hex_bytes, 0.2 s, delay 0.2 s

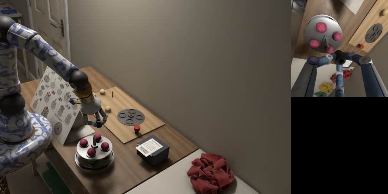R -139 774 990, 27 94 22, 71 -35 61, 20, tips 0 -18 146, 17 10 146, -14 8 146. Base. Camera 1861, 5 53 84, 100 -9 0

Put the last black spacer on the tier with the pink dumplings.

7F67E37FB800800800F69800800800800800800800800800800800800
